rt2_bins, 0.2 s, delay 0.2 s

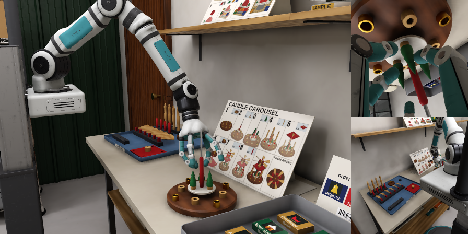R 474 -453 114, -4 -47 -88, -8 -88 47, 121, tips 0 -38 146, 22 -7 147, 49 68 147, -49 68 147, -22 -8 146. Base. Camera -14 -1367 506, 39 89 -22, 91 -41 -2

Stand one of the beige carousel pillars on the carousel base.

0 136 170 139 132 131 138 110 128 130 128 128 128 128 125 123 128 131 123 128 128 128 128 128 128 128
